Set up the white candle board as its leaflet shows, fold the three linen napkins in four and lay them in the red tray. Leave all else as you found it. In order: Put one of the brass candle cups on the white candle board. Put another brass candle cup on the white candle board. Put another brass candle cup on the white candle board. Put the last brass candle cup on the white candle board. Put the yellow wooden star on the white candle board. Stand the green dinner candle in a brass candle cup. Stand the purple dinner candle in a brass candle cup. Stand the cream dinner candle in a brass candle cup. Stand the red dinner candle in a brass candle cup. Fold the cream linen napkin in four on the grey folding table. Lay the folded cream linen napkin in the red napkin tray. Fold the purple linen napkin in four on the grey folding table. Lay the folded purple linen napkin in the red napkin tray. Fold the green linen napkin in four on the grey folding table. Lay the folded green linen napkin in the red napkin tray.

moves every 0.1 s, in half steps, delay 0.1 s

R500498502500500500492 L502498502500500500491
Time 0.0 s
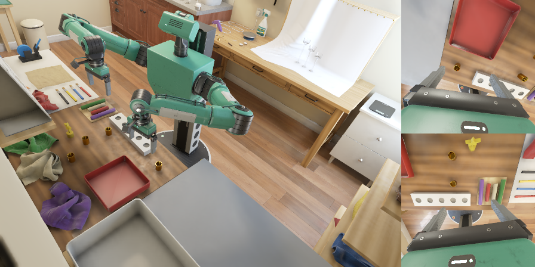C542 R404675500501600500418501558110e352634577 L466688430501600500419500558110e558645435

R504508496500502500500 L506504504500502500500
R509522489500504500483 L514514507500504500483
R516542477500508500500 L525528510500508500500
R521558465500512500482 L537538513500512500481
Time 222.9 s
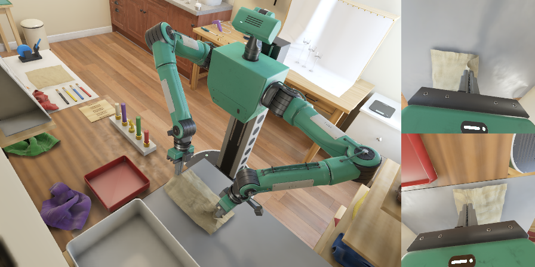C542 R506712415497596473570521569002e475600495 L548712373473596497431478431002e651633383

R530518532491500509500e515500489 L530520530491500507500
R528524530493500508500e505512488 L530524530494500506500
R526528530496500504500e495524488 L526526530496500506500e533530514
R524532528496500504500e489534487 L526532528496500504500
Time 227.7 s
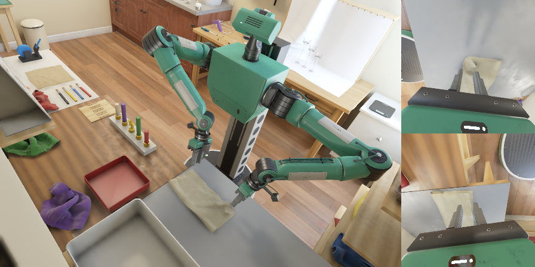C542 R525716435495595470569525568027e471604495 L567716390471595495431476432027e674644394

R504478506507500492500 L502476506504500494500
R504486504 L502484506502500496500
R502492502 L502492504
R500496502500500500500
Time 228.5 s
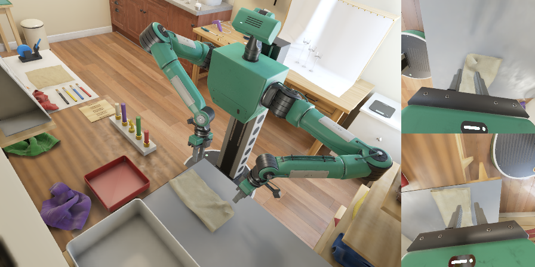C542 R526711436500597475570518569030e468603498 L567711390475597500430482431030e673643393

R499498492504488500505 L497488486506500500508
R497498486508480503500 L494482477510500503500
R497496482510474503504 L492480471512500503506
R497496480510472503500 L494478467514500503500
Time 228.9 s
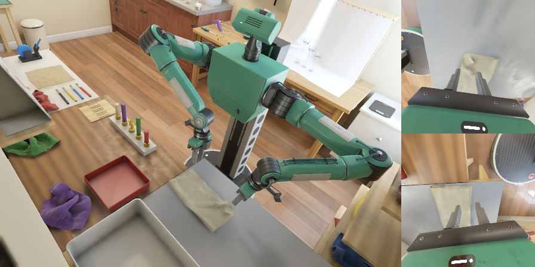C542 R526711433501598480561515578039e468605498 L566708386474596506430486430044e673643393

R496496478510470503503 L493476465514500503505
R496496478510468505500 L493474465514500503500
R496498478510468505503 L493476465514498503506
R498498478510470503500 L492476467514498503500
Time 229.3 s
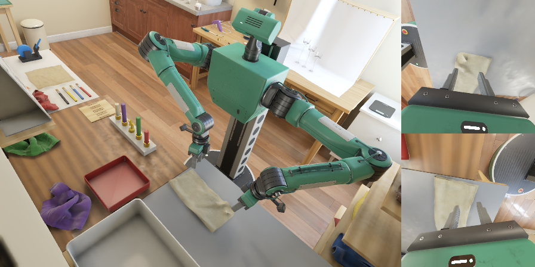C542 R525710427502599488541510591045e467610495 L565703378472595516431492428055e671642392

R500498478510470503504 L490474467514500503505e481488489
R498498478510470505500 L490472469516500503500e475486486
R500500476510470505500 L488472473514498505500e479490488
R502502476508468503500 L490476479511498509500e486494493
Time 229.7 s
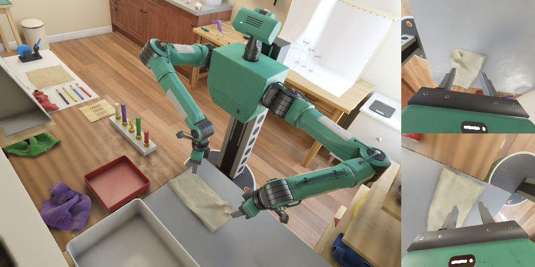C542 R524710422501600497519503598049e469616491 L563698370470591527431499427060e667640390

R504504476504468500504 L491480485511496511500
R506506476500468500500 L491482487509494511500
R508508477500468500500 L489482489509494513500
R508508475500468500500 L489482489509496513500
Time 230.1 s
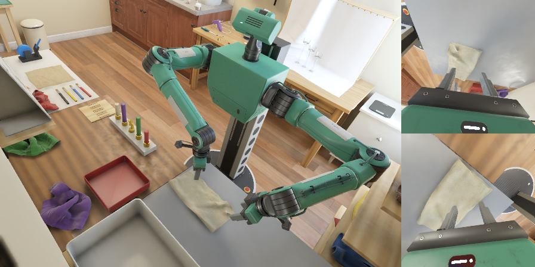C542 R525712416501600500494500600053e473621486 L560694366461586533434500425060e665639389

R510508475498468500504 L489480489509496513500
R512510475498468500500e524520480 L489480491509494513500
R512512475500468500500 L489480491509494513500
R512512477500468500500 L489480491511496513500
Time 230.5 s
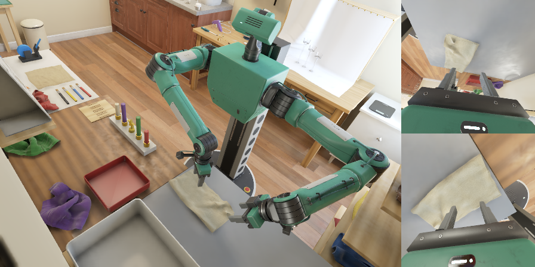C542 R527714410500600500470500595057e476626482 L558690363452579538437499422060e665640389

R514512475498466500503 L489478491511496513500
R512510475498468500500 L489478491509494513500
R514510477500468500500 L489478491509494513500
R512510479500472500500 L490482493507496511500
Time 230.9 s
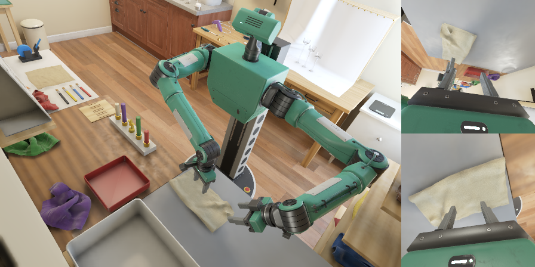C542 R530717404500600500447500585060e481631479 L555686361443571542440499420060e665640388

R509508483500476500500 L490484493505496508500
R505504488498482500500 L492488495506496506500
R504502494498490500500 L496490500504498504500
R504500500500496500500
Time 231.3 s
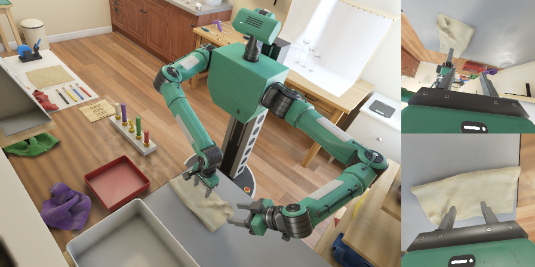C542 R532719400500600500433500575060e485635476 L553683359438565544442500418060e664641388

R502498502500498500500
hold
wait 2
R500502502
R500506502
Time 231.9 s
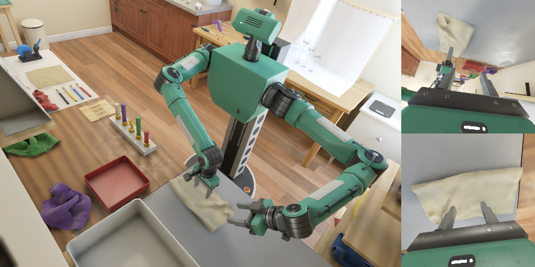C542 R532719399500600500432500574060e485636476 L553683359438565544442500418060e664641388

R500508502
R500508502
R500510502
R500510502
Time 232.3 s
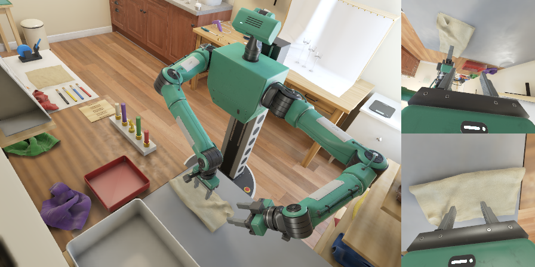C542 R532721399500600500432500574060e486637475 L553683359438565544442500418060e664641388

R500508502
R500508502
R500510502
R502510502
